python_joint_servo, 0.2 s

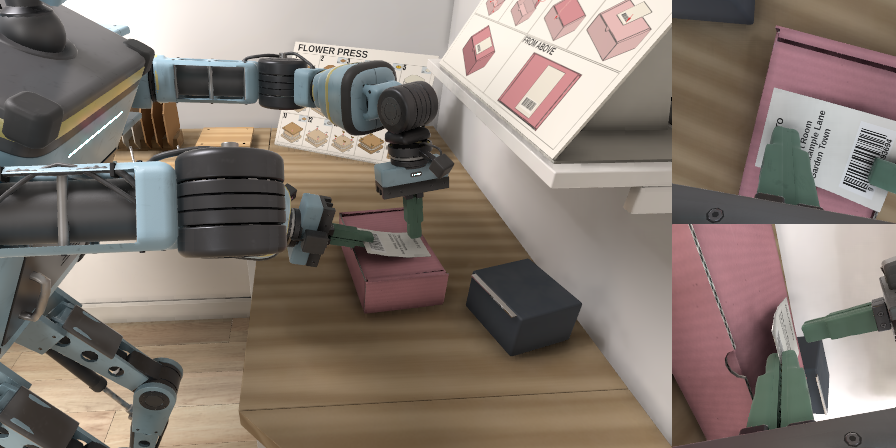R joints 125 4 -123 111 11 -87 33, 551 40 85, 95 17 -28, 27 5 96, 0. L joints 115 14 -81 67 83 -84 -27, 636 51 97, 13 -14 -98, -97 -20 -10, 0. Torso joints 384. Base. Camera 489 -612 517, 2 85 -53, 100 -1 2
right.servo_j([2.173, 0.064, -2.152, 1.933, 0.189, -1.523, 0.583])
right.gripper.move(0.000)
left.servo_j([2.000, 0.248, -1.420, 1.169, 1.441, -1.470, -0.467])
left.gripper.move(0.000)
torso.move(0.384)
base.move(0.000, 0.000, 0.000)

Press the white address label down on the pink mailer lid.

right.servo_j([2.175, 0.066, -2.151, 1.935, 0.190, -1.523, 0.583])
left.servo_j([1.977, 0.248, -1.435, 1.170, 1.427, -1.438, -0.466])
